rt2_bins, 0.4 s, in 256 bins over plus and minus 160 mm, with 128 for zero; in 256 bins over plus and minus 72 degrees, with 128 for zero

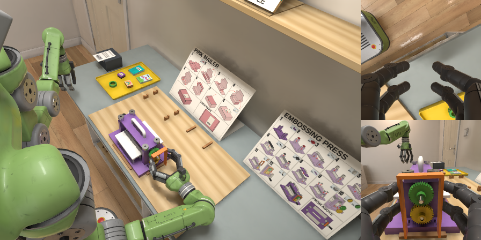R 418 -56 121, 0 100 0, 100 0 0, 61, tips 18 -38 146, 18 39 147, -18 39 146, -18 -38 146. L 301 554 114, 0 -1 -100, 50 87 -1, 34, tips 19 25 147, 18 -25 147, -18 -25 147, -18 25 146. Base. Camera 120 -441 895, 47 48 -74, 78 -62 9

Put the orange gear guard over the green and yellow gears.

0 130 149 126 139 128 127 163 128 128 128 128 128 128 128 128 128 128 128 128 128 128 128 128 128 128 186 128 128 128 128 128 128 128 128 128 128 128 128 128 128 128
